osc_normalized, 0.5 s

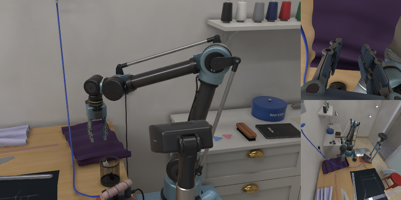R 455 358 896, 1 -1 -100, 14 -99 1, 46. Camera -948 436 1636, 90 -21 -37, -22 -97 1

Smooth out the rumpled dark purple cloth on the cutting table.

[-0.099, -0.013, -0.023, 0.007, 0.010, 0.114, 0.24]
